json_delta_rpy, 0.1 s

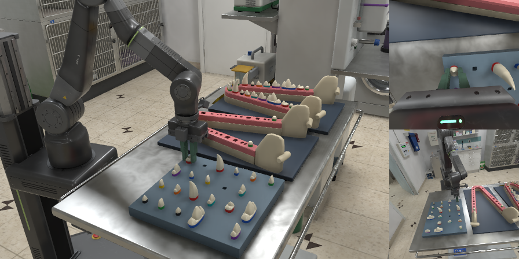R 507 14 906, -1 0 -100, 99 -16 -1, 18. Base. Camera 907 -880 1494, -35 82 -45, 93 37 -5

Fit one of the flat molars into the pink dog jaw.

{"arm": {"position": {"x": 0.4, "y": 0.0, "z": 11.7}, "grip": 0.00}}
